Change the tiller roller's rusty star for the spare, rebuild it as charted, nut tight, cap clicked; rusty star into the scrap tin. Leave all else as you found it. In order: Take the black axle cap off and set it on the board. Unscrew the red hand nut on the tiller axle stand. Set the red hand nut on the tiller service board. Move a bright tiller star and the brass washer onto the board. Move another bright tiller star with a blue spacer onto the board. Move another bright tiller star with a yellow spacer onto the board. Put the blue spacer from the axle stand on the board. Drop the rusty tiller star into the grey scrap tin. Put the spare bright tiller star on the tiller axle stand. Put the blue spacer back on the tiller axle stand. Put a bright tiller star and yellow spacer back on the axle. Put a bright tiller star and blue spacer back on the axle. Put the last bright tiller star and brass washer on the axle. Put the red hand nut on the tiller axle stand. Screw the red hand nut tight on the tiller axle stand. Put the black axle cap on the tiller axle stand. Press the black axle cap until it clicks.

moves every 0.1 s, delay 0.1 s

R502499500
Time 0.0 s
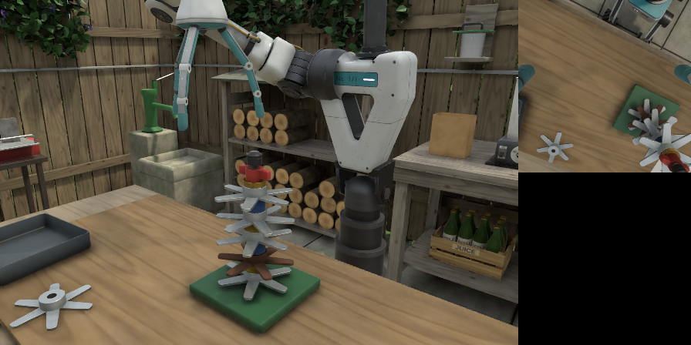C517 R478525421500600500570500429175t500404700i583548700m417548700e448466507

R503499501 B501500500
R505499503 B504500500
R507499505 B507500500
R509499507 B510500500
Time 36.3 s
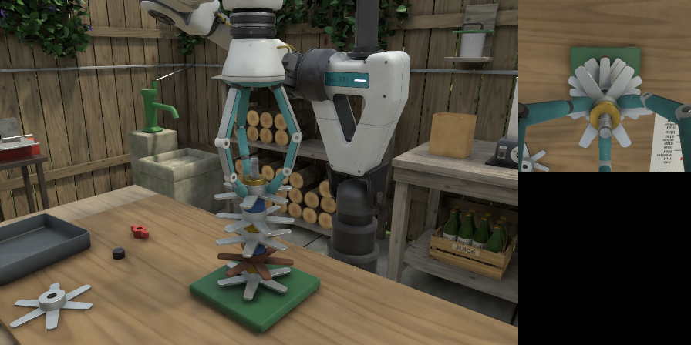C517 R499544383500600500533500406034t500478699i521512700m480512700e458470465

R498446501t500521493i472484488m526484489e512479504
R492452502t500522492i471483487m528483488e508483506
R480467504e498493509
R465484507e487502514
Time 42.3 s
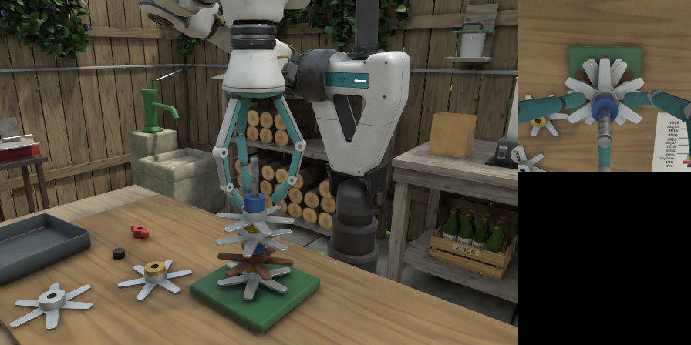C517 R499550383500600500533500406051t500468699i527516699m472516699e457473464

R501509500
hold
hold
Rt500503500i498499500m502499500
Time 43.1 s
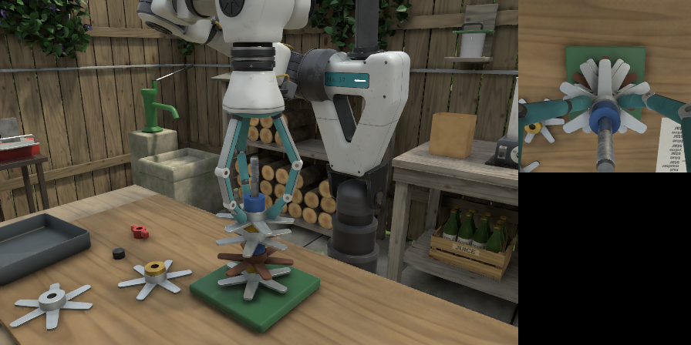C517 R499555383500600500533500406037t500476699i522513699m478512699e455475464

Rt500515495i482489493m518489493
R502499500t500521492i473484488m527485488
R502486500i474485489m526485489
R502471500e505487503
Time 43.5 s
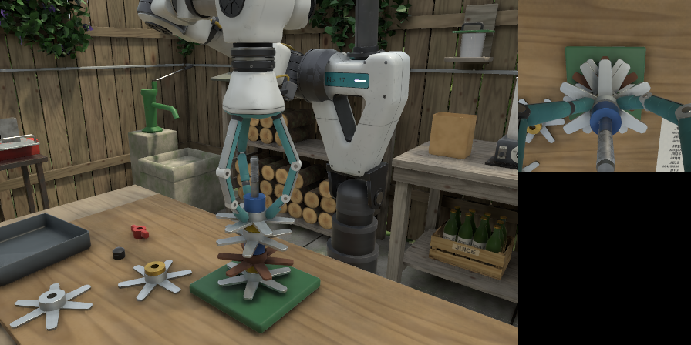C517 R499555383500600500533500406029t500480699i518511699m482510699e455475464

R502453500i474484489m525486490e508480505
R502442500e511476506
R502436500e512477505
R501438501e513477505
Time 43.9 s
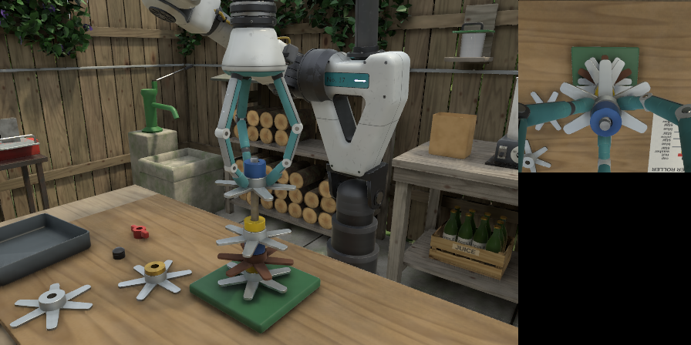C517 R499539383500600500533500406028t500481698i518511699m482510699e458469465

R500448508e507481509
R497462517e499485515
R493480532t500518494i475483489m526487490e486491526
R489494544e477495537
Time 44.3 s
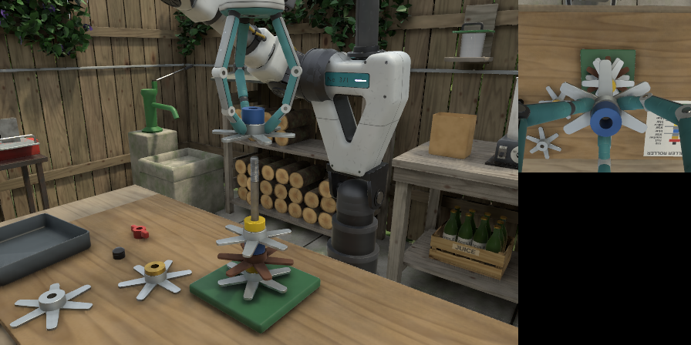C517 R498523386500600500533500406028t500481698i518511699m482510699e461461469

R487505554e470501545
R486512557e470504548
R488521555
R490532549
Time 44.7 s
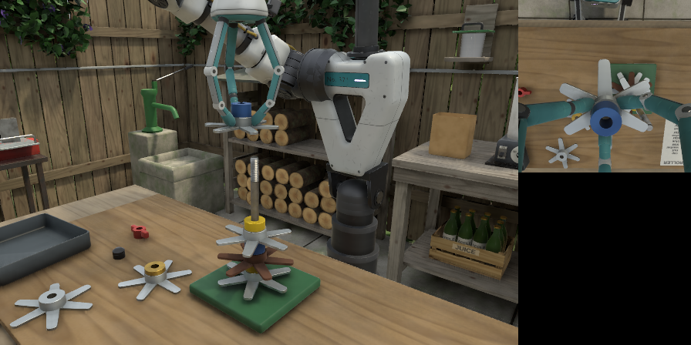C517 R493525406500600499533499406028t500481698i519511699m483510699e451460484

R493543538
R495552527e478525520
R497557518e482525512
R499559512e485526505
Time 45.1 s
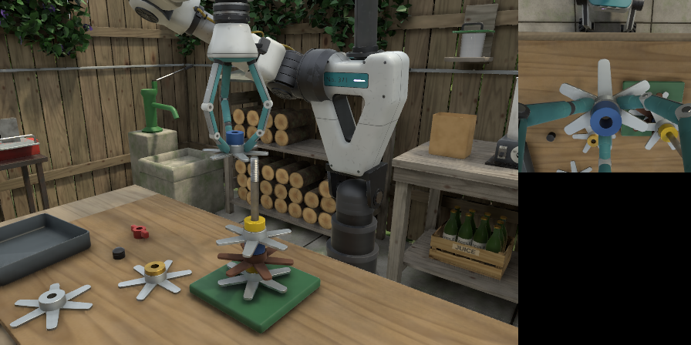C517 R490538418500600499533499406028t500481698i519511699m483510699e442467496

R500560510e486528501
R500560509i473485489e486530500
R500560508e487531499
R500559507e488533498
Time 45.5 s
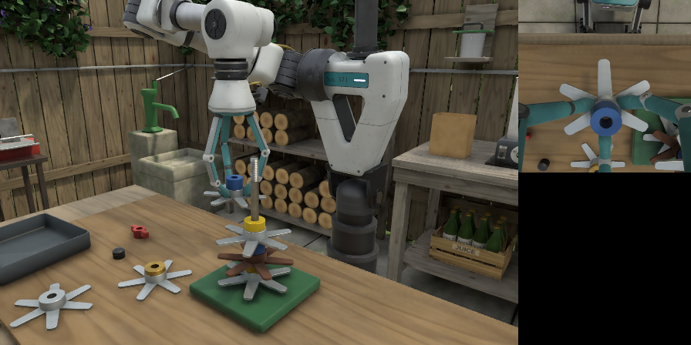C517 R489563423500600500533500406028t500481698i519511699m483510699e437476496

R500553505e491530496
R501545503e493527495
R502532501e495519497
R502520500
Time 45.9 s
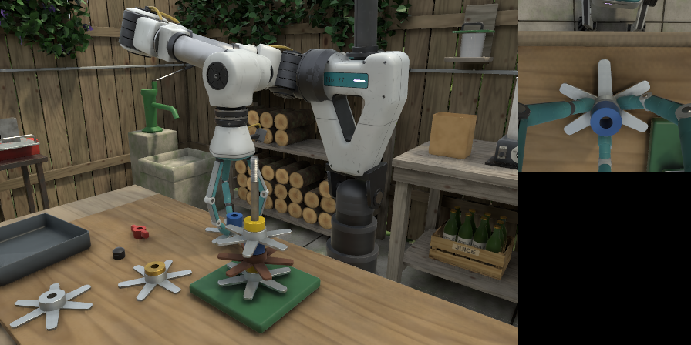C517 R488583424500600500533500406028t500481698i519511699m483510699e434487494

R501509500
R501502500
hold
hold
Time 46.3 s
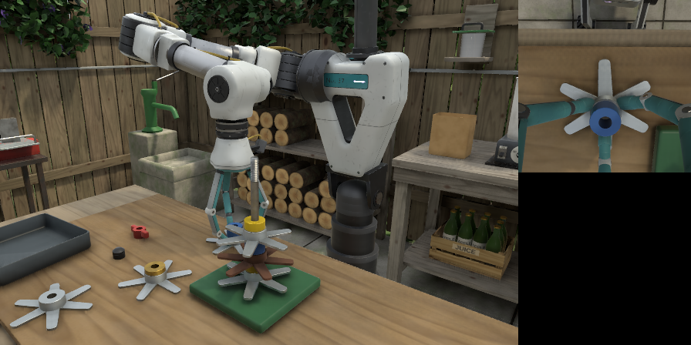C517 R488586424500600500533500406028t500481698i519511699m483510699e434490493

hold
R501501500t500509497i487492495m513493495
Rt500499500i500500501m500500501
Ri501501500m499501500
Rt500499500i501501500m499501500
Rt500499500i501501500m498501500
R501498500t500498500i502501500m498501500
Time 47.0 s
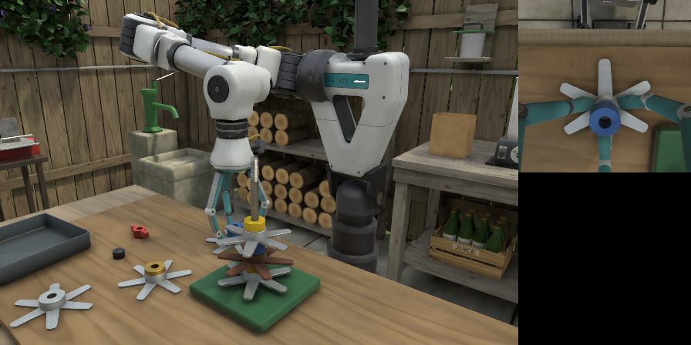C517 R488587424500600500533500406032t500478699i520512698m481511699e433490493

R502485500t500491501i508504501m492505501
R502469499i509505501m491505501
R502451497i505503501m494503501
R503441494m499501500e508469508
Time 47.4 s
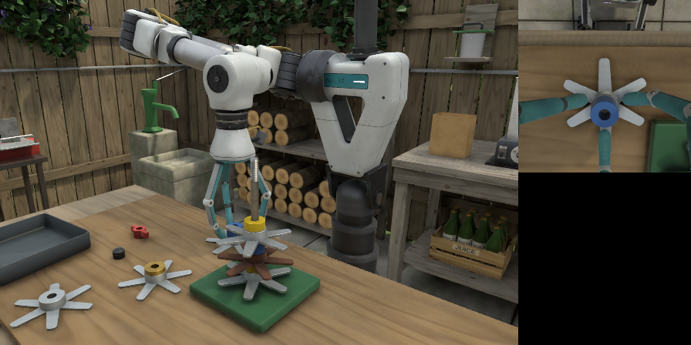C517 R488580424500600500533500406050t500470699i528516699m473516700e434488494

R504435490i499499500e511466505
R505434488e513467502
R505434487e513470501
R505435486e515471498
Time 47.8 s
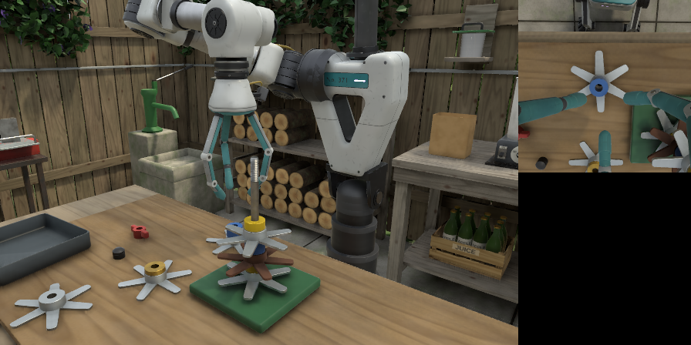C517 R489560421500600499533499406050t500469699i528516700m473516699e438476496

R507436482
R509441475
R512452462
R514466451
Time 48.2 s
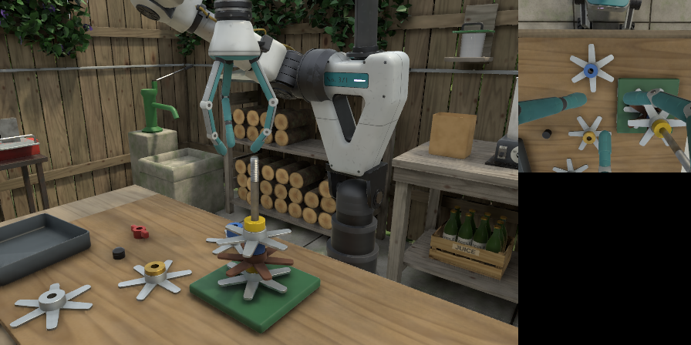C517 R491538415500600500533500406050t500469699i528516700m473516699e444466493

R517482442e528495451
R518493439e530500449
R516499444e528503455
R513501454
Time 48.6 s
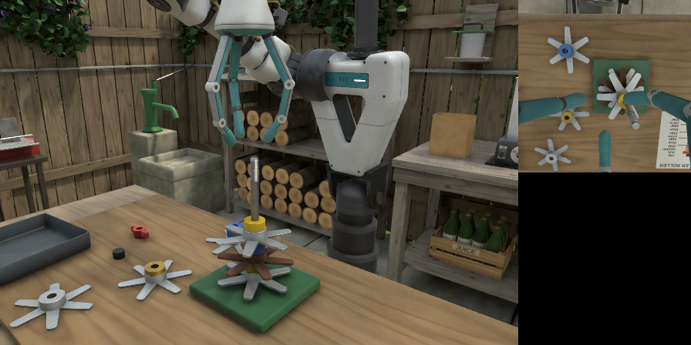C517 R497529393500600501533501406050t500469699i528516700m473516699e454463476

R508501472
hold
hold
R501499501
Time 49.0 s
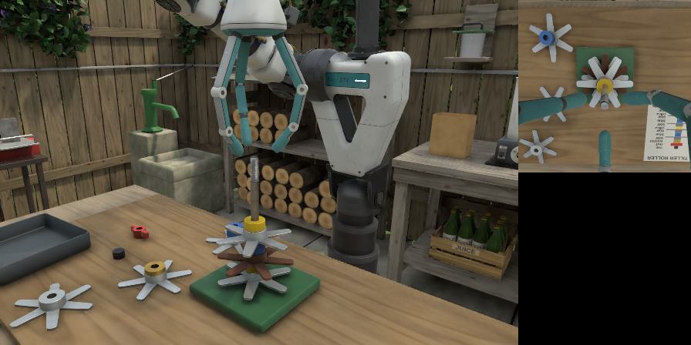C517 R499530383500600500533500406050t500469699i528516700m473516699e461464466

hold
R502501500
R502511500
R502523500
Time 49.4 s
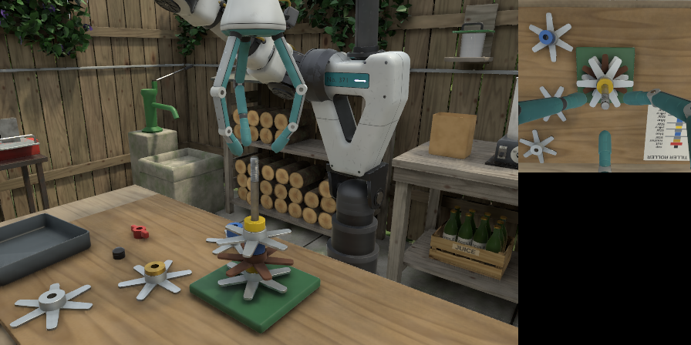C517 R499530383500600500533500406050t500469699i528516700m473516699e460464466

R501538500
R501547500e490519496
R502553500e491521494
R502552500e491522494
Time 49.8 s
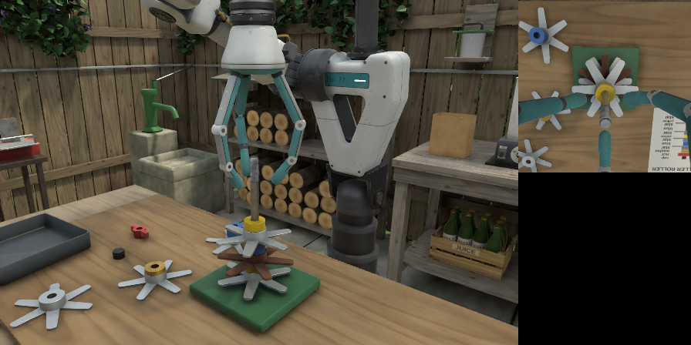C517 R499544383500600500533500406050t500469699i528516700m473516699e458469465

R502546500e493521493
R501537500
R502526500
R501517500
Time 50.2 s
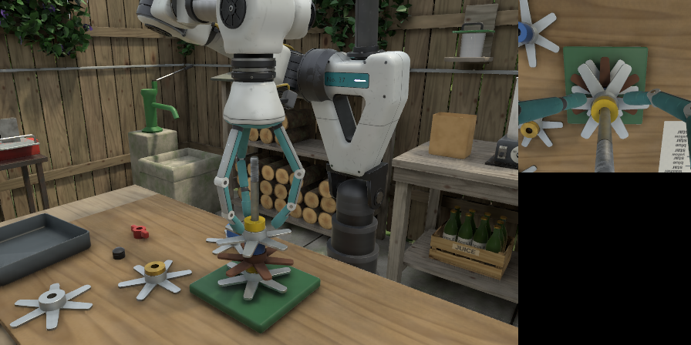C517 R499559383500600500533500406050t500469699i528516700m473516699e455476463

R502508500
hold
hold
hold
Rt500506500i495497500m505497500
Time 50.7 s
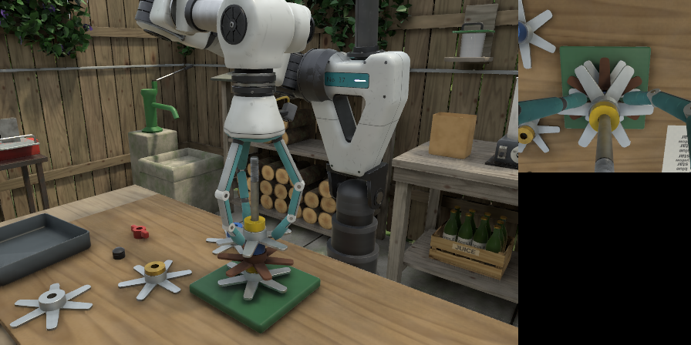C517 R499563383500600500533500406050t500469699i528516700m473516699e455478463

Rt500511500i490495500m509494500
Rt500511500i489494500m510494500
Rt500505498i493496498m507496498
Rt500511496i485491494m515491494
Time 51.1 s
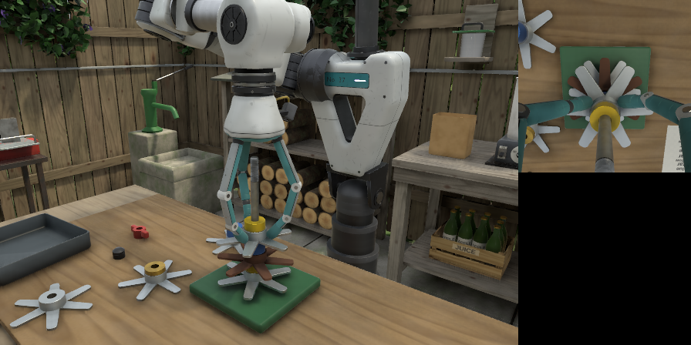C517 R499563383500600500533500406034t500477700i521512700m479512700e455478463

Rt500519492i475486489m525486489
R501491500t500521493i473485489m527484489
R501478500
R501461500
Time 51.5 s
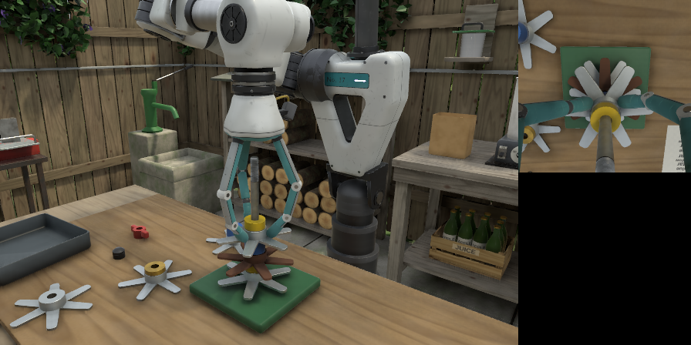C517 R499562383500600500533500406034t500478698i521512700m480512699e455478463

R502447500e508477506
R502438500e510474507
R502435500e512474506
R501436499e514475504
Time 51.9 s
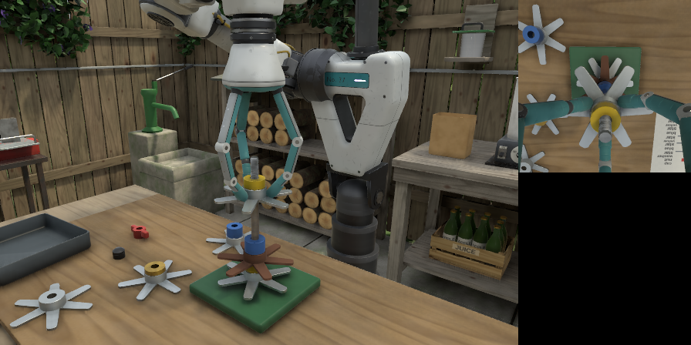C517 R499544383500600500533500406034t500478698i521512700m480512699e457471465

R501437499e515477503
R497445496e514482500
R490458490e512491495
R479477481e510500489
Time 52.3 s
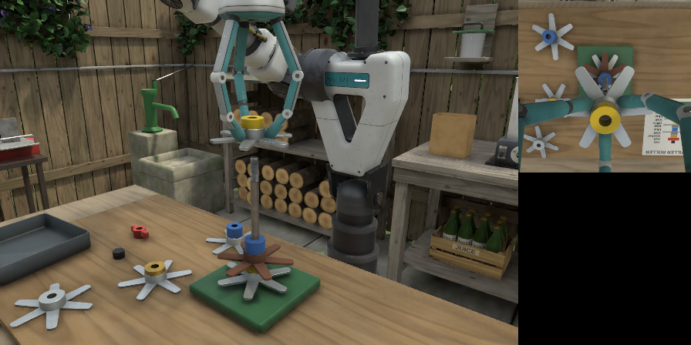C517 R498525383500600500533500406034t500478698i521512700m480512699e462463466

R468492470e509510482
R460504464e509517477
R457511461e511521473
R458519463e511525472
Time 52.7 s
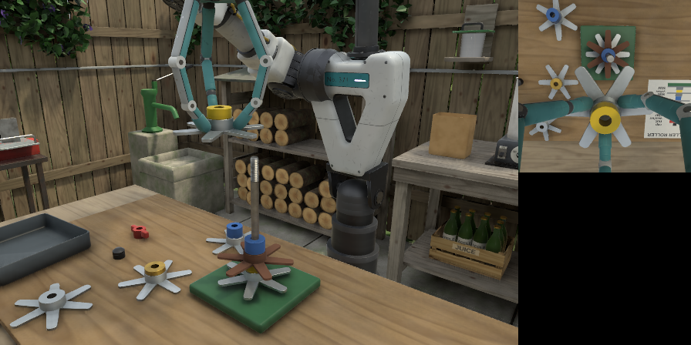C517 R486521372500600500533500406034t500478698i521512700m480512699e465464461

R462529466e510528473
R470541473e505529478
R479550480
R486556487
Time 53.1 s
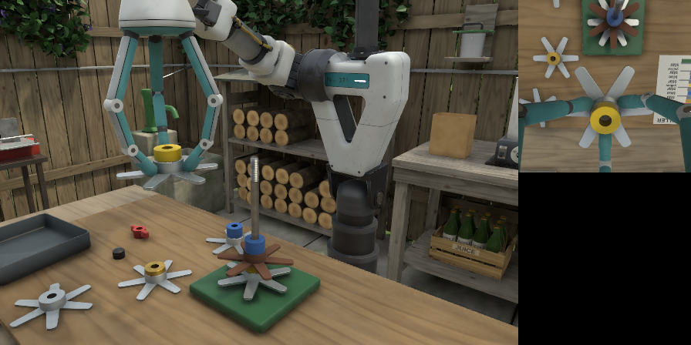C517 R474530361501600501533500406034t500478698i521512700m480512699e469474452

R492559492
R494561495e489530494
R496561495e492530495
R496561496e493531495
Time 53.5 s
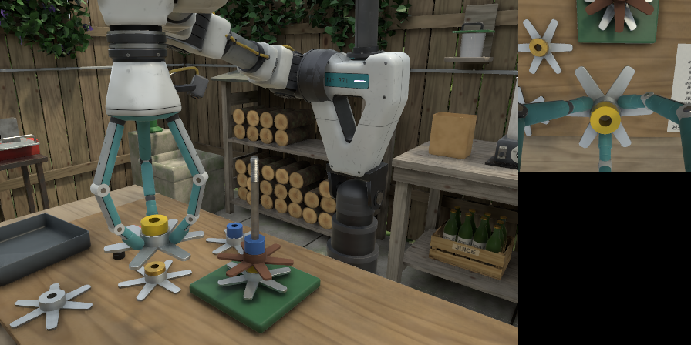C517 R468555357500600500533500406034t500478698i521512700m480512699e465485449

R497561496e495533494
R498557497e496533495
R499550498e498529495
R501538500e499523495
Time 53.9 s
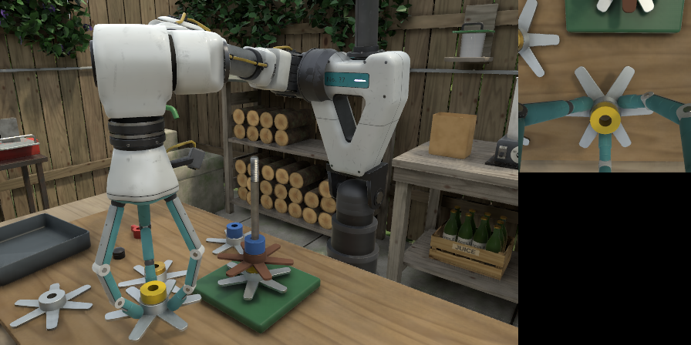C517 R467577355500600500533500406034t500478698i521512700m480512699e463496448

R502526501e500515497
R502514501
R501505500
hold
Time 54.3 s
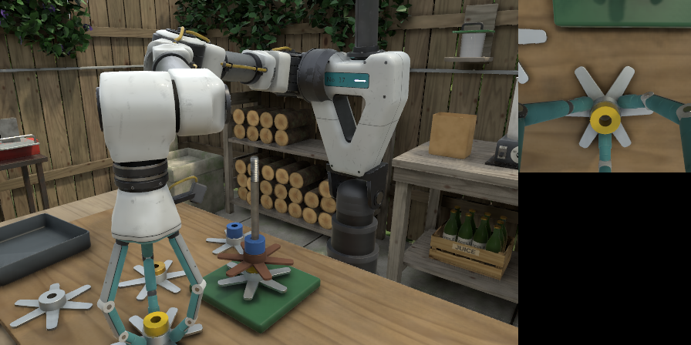C517 R467586355500600500533500406034t500478698i521512700m480512699e462501447

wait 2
R502500501t500520494m526484489
Rt500513496i481489493m519488493
R501500501t500500499i495497498m504497498
Rt500492501i505503500m494503500
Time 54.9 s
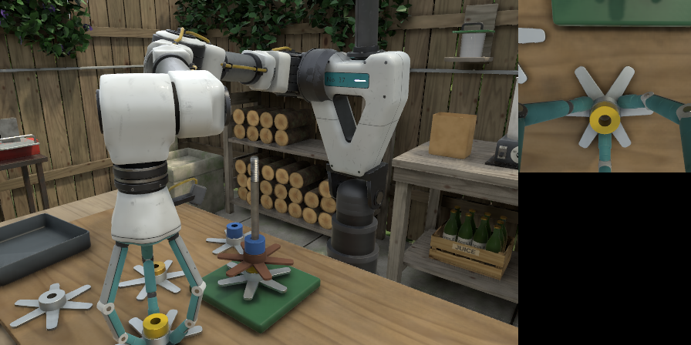C517 R467587355500600500533500406034t500478698i521512699m480512699e462502447

Rt500490501i507504500m493504500
R502496500i508505501m492505501
R502483500i504502500m497502500
R503468501t500500501i501501500
